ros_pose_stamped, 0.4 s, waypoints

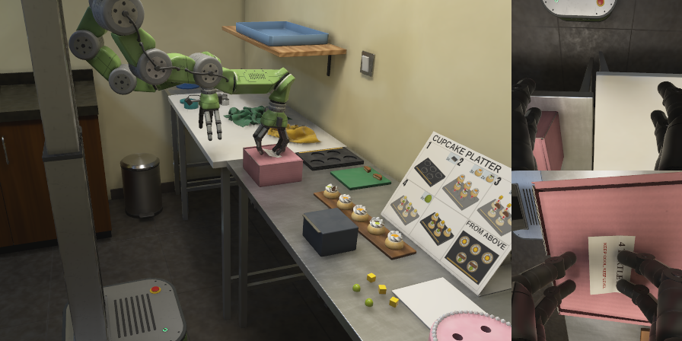R 568 -72 101, -16 0 -99, 99 1 -16, 43, tips 18 -29 146, 18 30 145, -18 31 145, -18 -33 147. L 396 114 130, 0 0 -100, 0 100 0, 126, tips 18 74 147, 18 -75 147, -18 -74 147, -18 74 147. Base. Camera -15 -1580 724, 31 86 -40, 94 -33 2
right_pose: {position: {x: 0.5684, y: -0.0716, z: 0.1009}, orientation: {x: -0.702, y: -0.708, z: 0.058, w: 0.058}}
right_gripper: {position: 0.0430}
right_thumb: {thumb_x: 0.0184, thumb_y: -0.0289, thumb_z: 0.1462}
right_index: {index_x: 0.0184, index_y: 0.0301, index_z: 0.1455}
right_middle: {middle_x: -0.0184, middle_y: 0.0305, middle_z: 0.1453}
right_ring: {ring_x: -0.0184, ring_y: -0.0332, ring_z: 0.1465}
left_pose: {position: {x: 0.3964, y: 0.1138, z: 0.1305}, orientation: {x: -0.001, y: 1.000, z: -0.001, w: 0.002}}
left_gripper: {position: 0.1261}
left_thumb: {thumb_x: 0.0184, thumb_y: 0.0742, thumb_z: 0.1469}
left_index: {index_x: 0.0184, index_y: -0.0746, index_z: 0.1467}
left_middle: {middle_x: -0.0184, middle_y: -0.0739, middle_z: 0.1466}
left_ring: {ring_x: -0.0184, ring_y: 0.0739, ring_z: 0.1466}
base: {forward: 0.0000, left: 0.0000, turn_left: 0.000}

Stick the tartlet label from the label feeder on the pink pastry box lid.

right_pose: {position: {x: 0.5665, y: -0.0709, z: 0.0929}, orientation: {x: -0.703, y: -0.706, z: 0.058, w: 0.059}}
right_gripper: {position: 0.0640}
right_thumb: {thumb_x: 0.0184, thumb_y: -0.0294, thumb_z: 0.1463}
right_index: {index_x: 0.0184, index_y: 0.0490, index_z: 0.1472}
right_middle: {middle_x: -0.0184, middle_y: 0.0494, middle_z: 0.1470}
right_ring: {ring_x: -0.0184, ring_y: -0.0308, ring_z: 0.1463}
left_pose: {position: {x: 0.3982, y: 0.1142, z: 0.1288}, orientation: {x: -0.002, y: 1.000, z: -0.001, w: -0.006}}
left_thumb: {thumb_x: 0.0184, thumb_y: 0.0741, thumb_z: 0.1469}
left_index: {index_x: 0.0184, index_y: -0.0745, index_z: 0.1467}
left_ring: {ring_x: -0.0184, ring_y: 0.0733, ring_z: 0.1466}
base: {forward: -0.0001, left: 0.0000, turn_left: -0.001}
